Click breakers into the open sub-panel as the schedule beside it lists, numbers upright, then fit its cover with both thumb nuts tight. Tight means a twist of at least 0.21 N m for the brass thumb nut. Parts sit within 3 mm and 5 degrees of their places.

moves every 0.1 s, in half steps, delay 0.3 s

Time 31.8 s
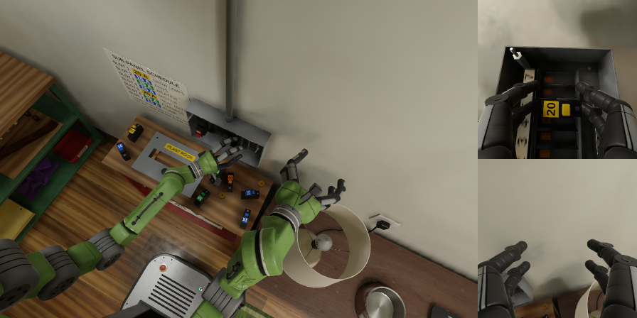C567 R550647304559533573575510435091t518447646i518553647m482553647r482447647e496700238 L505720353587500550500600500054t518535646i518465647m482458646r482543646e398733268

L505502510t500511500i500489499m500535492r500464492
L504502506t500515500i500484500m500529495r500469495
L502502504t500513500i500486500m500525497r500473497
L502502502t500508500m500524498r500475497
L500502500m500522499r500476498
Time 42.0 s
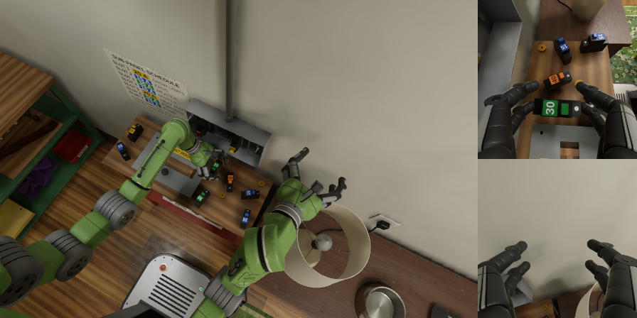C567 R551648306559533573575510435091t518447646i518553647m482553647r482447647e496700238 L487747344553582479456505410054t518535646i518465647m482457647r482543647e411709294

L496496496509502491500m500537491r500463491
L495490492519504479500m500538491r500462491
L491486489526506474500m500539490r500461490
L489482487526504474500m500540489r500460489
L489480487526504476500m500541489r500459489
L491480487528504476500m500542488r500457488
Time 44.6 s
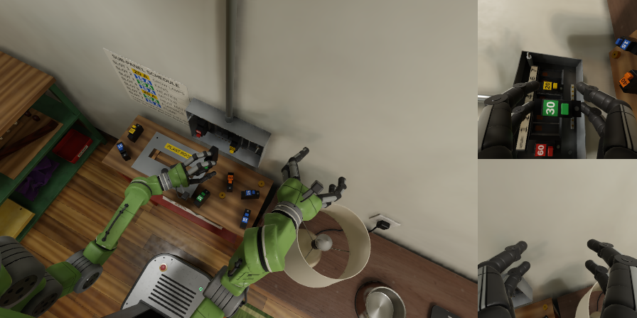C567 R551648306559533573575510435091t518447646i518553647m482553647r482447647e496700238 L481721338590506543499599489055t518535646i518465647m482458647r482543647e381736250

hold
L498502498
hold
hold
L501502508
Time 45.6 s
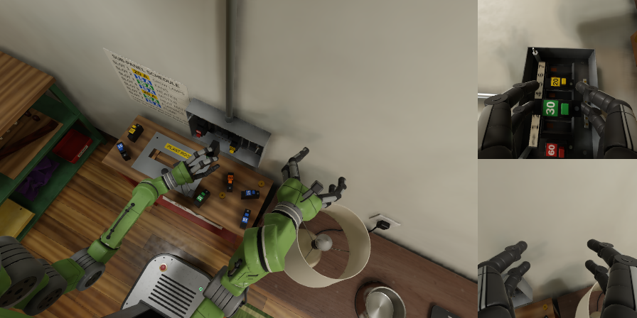C567 R551648306559533573575510435091t518447646i518553647m482553647r482447647e496700238 L484720343588495547504600502055t518535646i518465647m482458647r482543647e383737252

L516500531
L511500523
L507502518
L507500516m500544487
L509500517
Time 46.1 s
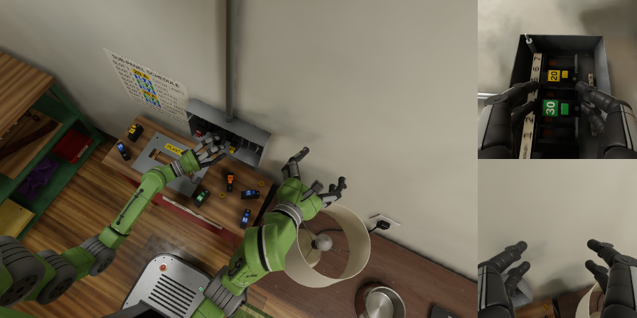C567 R551648306559533573575510435091t518447646i518553647m482553647r482447647e496700238 L490720354588495547505600503055t518535646i518465647m482458647r482543647e390736263

L513500521
L513500523
L514500525
L513502521
hold
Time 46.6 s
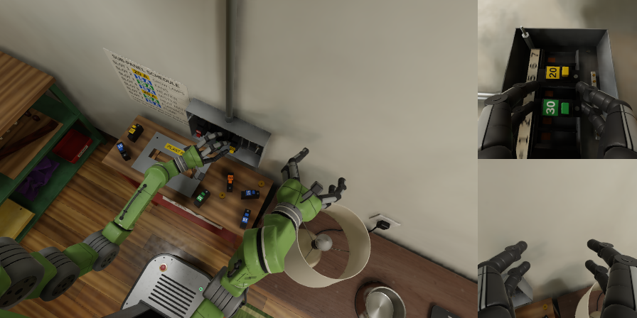C567 R550647305559533573575510435091t518447646i518553647m482553647r482447647e496700238 L492720358588495547504600503055t518535646i518465647m482458647r482543647e393735266

hold
hold
L509500513t500508500i500492500m500538491r500462491
L506500506t500514500i500487500m500533493r500467493
L504500504t500517500i500483500m500527496r500472496
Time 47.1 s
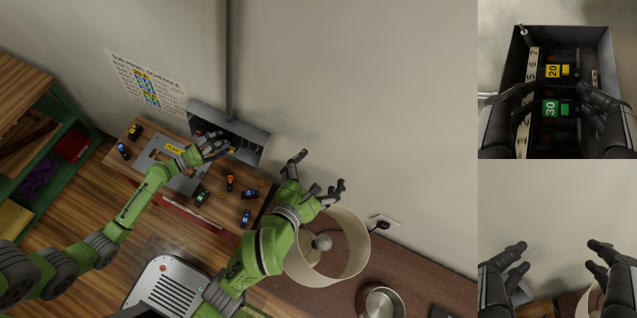C567 R550647304559533573575510435091t518447646i518553647m482553647r482447647e496700238 L492720359588495548504600503055t518535646i518465647m482458646r482543646e393734268

L502502500t500511500i500488500m500525497r500474497
L500500500m500523498r500476498
L500500498m500521498r500478498
L498500498m500520499r500480499
L498500498m500518499r500481499
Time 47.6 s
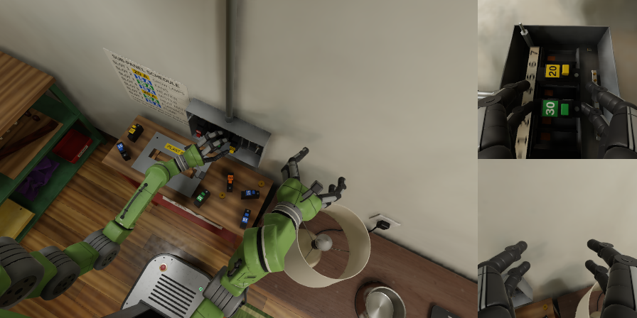C567 R551648306559533573575510435091t518447646i518553647m482553647r482447647e496700238 L492720359588495548504600503087t518552647i518449647m482457647r482543647e393735267

Lm500516499r500483499
L498500496m500514499r500485499
L495500488m500512500r500487500
L488500475m500510500r500488500
L477502456m500507500r500490500
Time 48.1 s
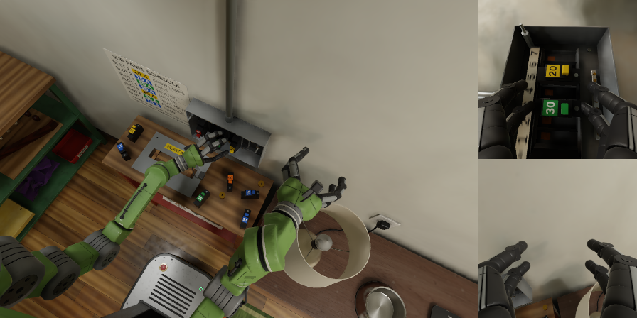C567 R551648306559533573575510435091t518447646i518553647m482553647r482447647e496700238 L492720359588495547504600503090t518553647i518447647m482457647r482544647e392735266

L470502440m500505499r500492499
L466500434m500491500r500505500
L468500440m500485499r500515499
L480502465m500486499r500516499
Lm500491499
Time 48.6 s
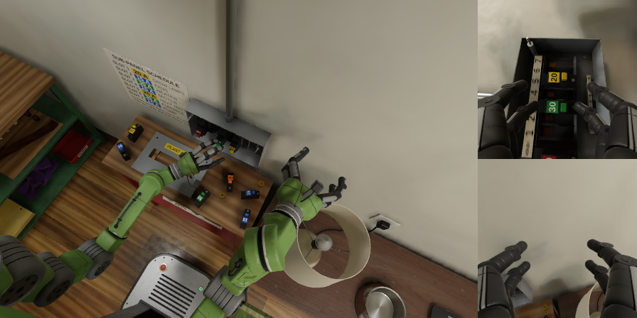C567 R551648305559533573575510435091t518447646i518553647m482553647r482447647e496700238 L487720349588495547504600503090t518553647i518447647m482463647r482536647e388736259

L500504500
hold
hold
hold
L496500496
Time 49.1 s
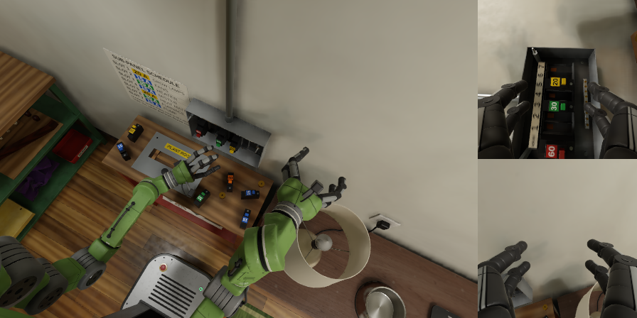C567 R551648306559533573575510435091t518447646i518553647m482553647r482447647e496700238 L484720343588495547504600503090t518553647i518447647m482447647r482553646e383737253

L496502496
hold
hold
hold
hold
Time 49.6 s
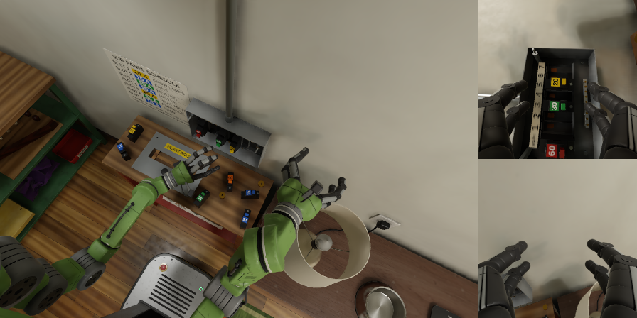C567 R551648305559533573575510435091t518447646i518553647m482553647r482447647e496700238 L483720343588495547504600503090t518553647i518447647m482447646r482553646e382737252

R493498478489502487500 L493500491488508507500
R491496457477502476500 L487502485477516515500
R500496444474502472500 L481504483471518518500
R512498443472502472500 L481508481471516518500
R528502442470504472500 L483510479471516520500
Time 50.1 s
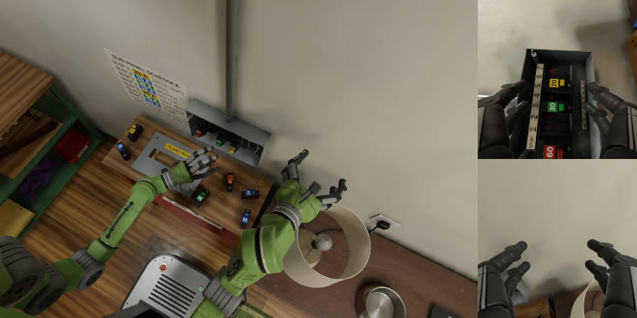C567 R550647303562534571575502434091t518447646i518553647m482553647r482447647e496700238 L483720342590500544501600497090t518553647i518447647m482447646r482553646e382737252

R540506440470504474500 L487514477471516520500
R548508437470502474500e527500486 L489514477468514522500
R554506435470502474500e535502488 L490516475468514522500
R560506434468504476500 L488518473470514522500e516486529
R564508434467504478500 L488522473470514524500e518492533
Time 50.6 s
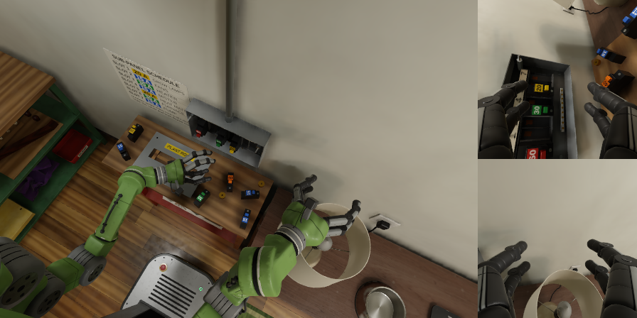C567 R557647288571534561570467437091t518447646i518553647m482553647r482447647e496701234 L479723336593526527482594472091t518553647i518447647m482447646r482553646e384734255

R564508434467504478500 L490522473470512524500
R564508434467504478500 L492522475472510524500
R565508432465504480500 L494528476472510526500
R563508432465504480500 L494528476472510526500
R558506434465504480500 L494528476472510526500
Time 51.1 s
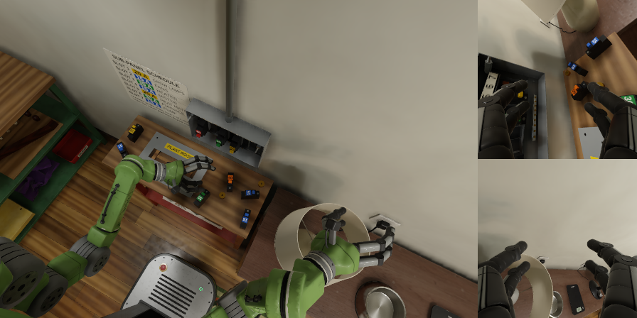C567 R574649270580534549558436450091t518447646i518553647m482553647r482447647e505702229 L476729329587549507460577451091t518553647i518447647m482447646r482553646e387730262

R550504441467504482500 L493530478472508528500
R528502464479502489500 L495532482474508528500
R507502486 L497532484474506530500
L497534484474506530500
R494500500 L497534486476506530500
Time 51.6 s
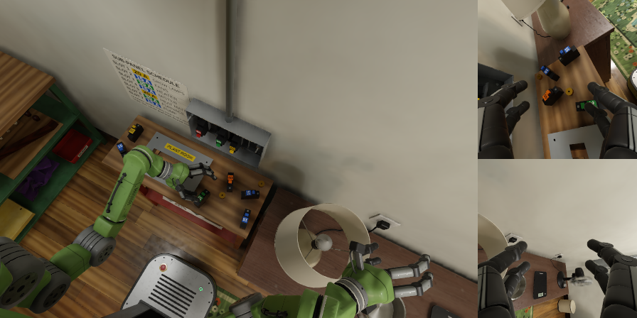C567 R589650255586533538545416470091t518447646i518553647m482553647r482447647e512703222 L475736323574566488442554439091t518553647i518447647m482447646r482553646e392726269

L497534488478506531500
L499534492478504531500
L502542496480504531500
L502544498484504527500
L500530500491502515500
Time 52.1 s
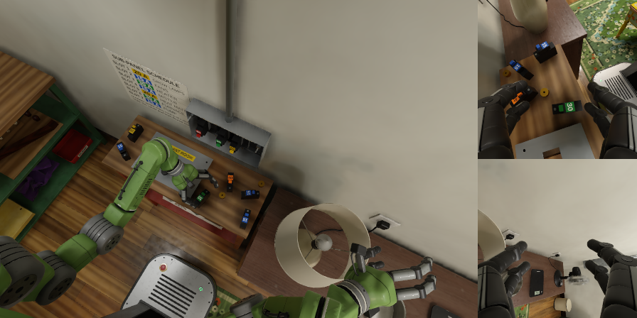C567 R590650253587533536544414473091t518447646i518553647m482553647r482447647e513704221 L474746318550580466427518434091t518553647i518447647m482447646r482553646e399719277

hold
L496502498
hold
hold
hold
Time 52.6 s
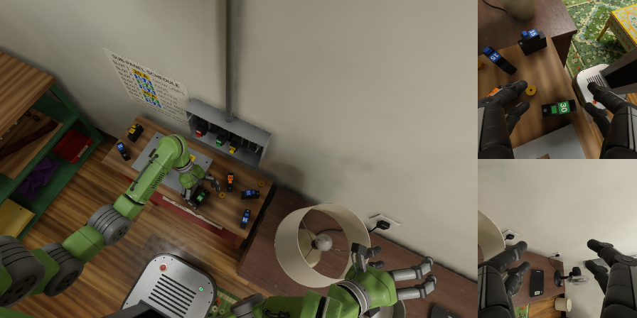C567 R591651253587533536544414473091t518447646i518553647m482553647r482447647e513704221 L474753318537582457424500435091t518553647i518447647m482447646r482553646e405715283

R498502502
R496502504 L500504502
hold
R496500500
hold
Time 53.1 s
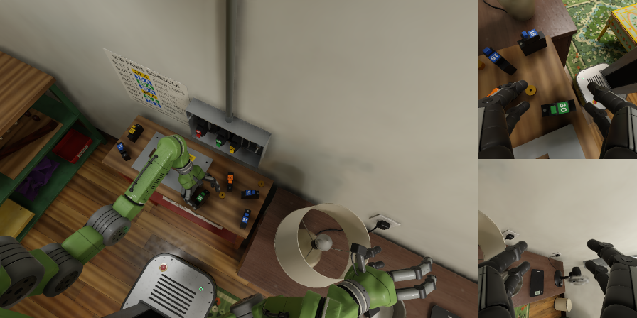C567 R590651253587533536544414473091t518447646i518553647m482553647r482447647e513704221 L474753318537583457424500435091t518553647i518447647m482447646r482553646e405715283

hold
L492524499500486500500
L486548499500474500500
L486558499500472500500
L492550499502478500500
L496538498
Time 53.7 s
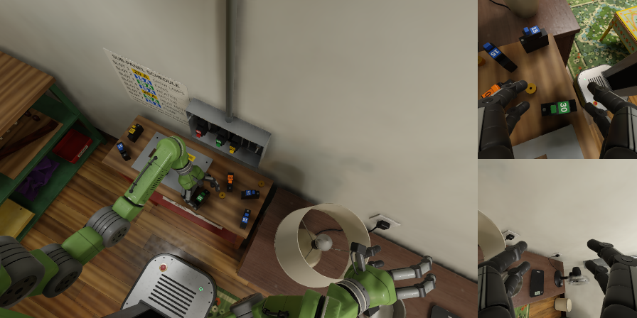C567 R590651254587533536544414473091t518447646i518553647m482553647r482447647e513704222 L473756318539583460429500430091t518553647i518447647m482447646r482553646e404716282

L498526498500496500500
L500512500
hold
hold
hold
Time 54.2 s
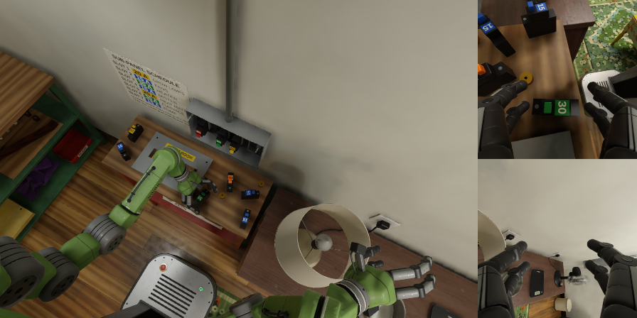C567 R590650254587533536544414473091t518447646i518553647m482553647r482447647e513704222 L472766318544583465438500421091t518553647i518447647m482447646r482553646e400722277

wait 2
L498502500t500491500i500505500m500506500r500494500
L498504500t500485500i500511500m500512500r500488500
Li500512500m500512500r500487500
Lt500494500i500512500m500512500r500488500
Li500505500m500499500r500500501
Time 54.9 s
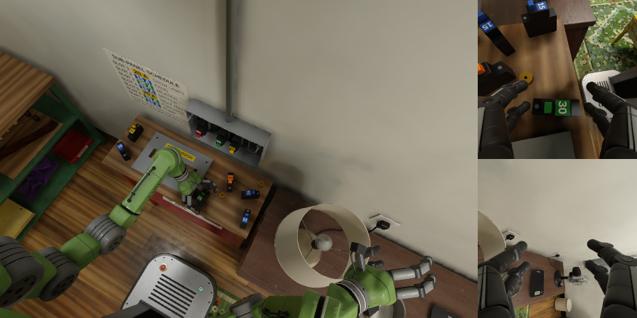C567 R590650254587533536544414473091t518447646i518553647m482553647r482447647e513704222 L472766318544583465438500421083t518548647i518449647m482450646r482550646e400722277

Lt500498500i500505500r500501500
Li500504500m500506500r500494500
Lt500487498i500520497m500523498r500478497
Lt500476493i500535489m500540490r500461490
Lt500472490i500540483m500548484r500452484
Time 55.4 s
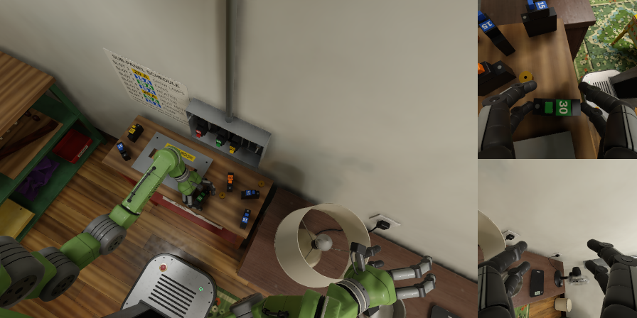C567 R590650254587533536544414473091t518447646i518553647m482553647r482447647e513704222 L472767318544583465438500421061t518538647i518462647m482454647r482545647e400722277

L498500500t500510502i500485503m500509500r500492500
L498488500m500509500r500491500
L498472500m500511500r500489500e504496504
L498452498m500513499r500487499
L498436498i500496500m500515499r500485499
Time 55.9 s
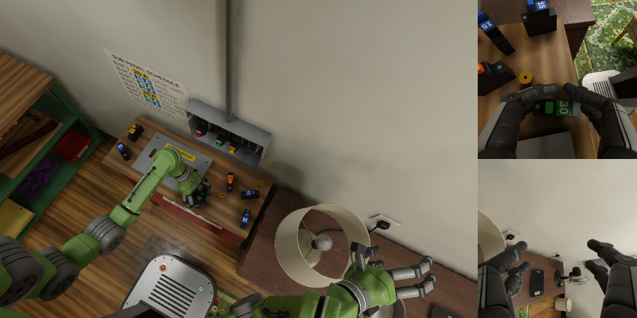C567 R590650254587533536544414473091t518447646i518553647m482553647r482447647e513704222 L472766318544583465438500421021t518523644i518486642m482457647r482543647e400722277

L498426500m500517499r500484499
L498430500m500518498r500482498
L498456500m500519498r500481498
L498484498m500521497r500479497
L498500498m500522497r500478497
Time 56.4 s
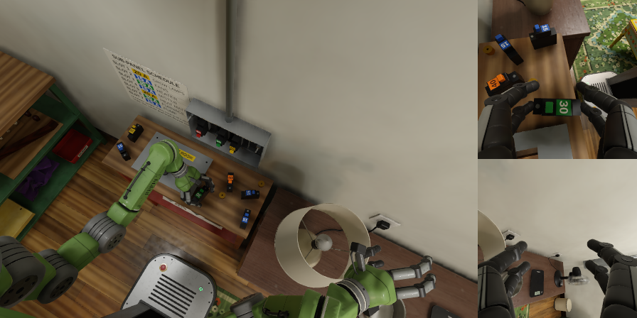C567 R590650254587533536544414473091t518447646i518553647m482553647r482447647e513704222 L472751318544583466438500421055t518536646i518465647m482457647r482544647e401719278

Lm500524497r500476497
L498502500502502498500m500525496r500475496
L498498498514508497500m500526496r500473496
L498492496528514494500m500527495r500472495
L498490494535518492500m500529495r500471495
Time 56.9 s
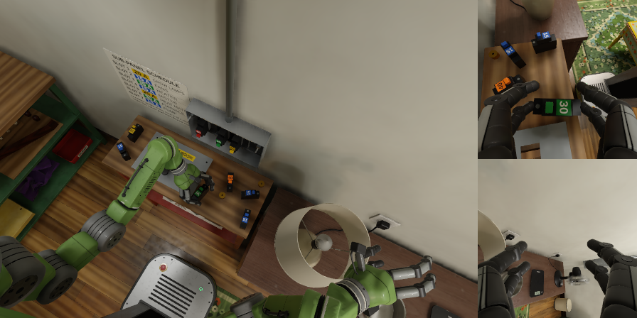C567 R590651254587533536544414473091t518447646i518553647m482553647r482447647e513704222 L473747318544583465438500421055t518536646i518464646m482457647r482543647e401716279

L498490494534518494500m500530494r500470494
L498490496534518496500m500531494r500468494
L500490496534520496500m500533493r500467493
L502490496534520498500m500534492r500466492
L502490496536520500500m500535492r500464492
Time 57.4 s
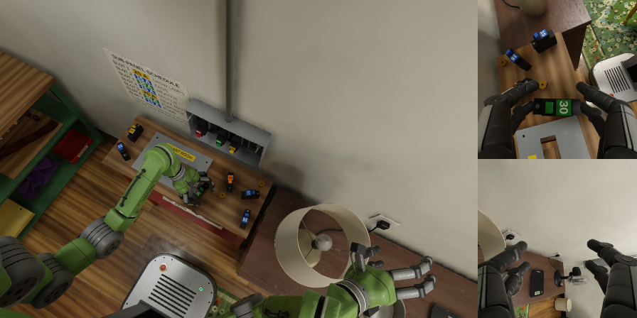C567 R590650254587533536544414473091t518447646i518553647m482553647r482447647e513704222 L473746318545587479430520431055t518536646i518464646m482457647r482543647e400719274

L502488498536520500500m500536491r500463491
L502488498534520502500m500537491r500462491
L504488496534520504500m500538490r500461490
L504490498534520504500m500540489r500460489
L506488498534520506500m500541489r500459489
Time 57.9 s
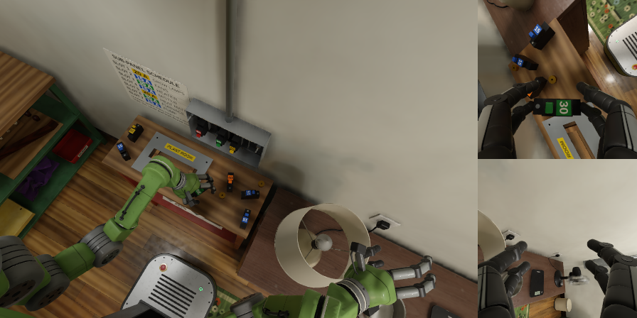C567 R590651254587533536544414473091t518447646i518553647m482553647r482447647e513704222 L474742318544590502419540458055t518536646i518464646m482457647r482543647e399723269

L506488498534520508500m500542488r500457488
L506488498536520508500m500543487r500456487
L506488500533520510500m500544487r500455487
L506488500533518512500
L508488501533518512500
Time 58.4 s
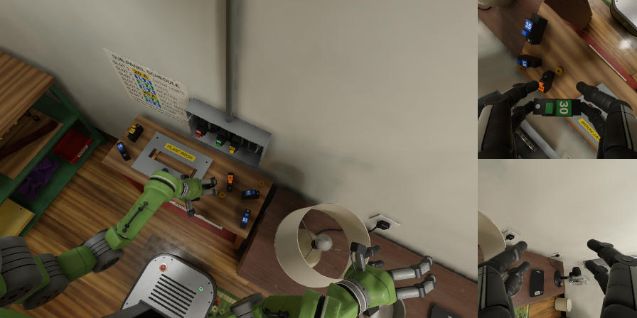C567 R590651254587533536544414473091t518447646i518553647m482553647r482447647e513704222 L476739318540589522411544487055t518536646i518464646m482457647r482543647e399726265

L508490501533518514500
L508488501533518514500
L508488503533518516500
L508488503531516518500
L510488503531516520500
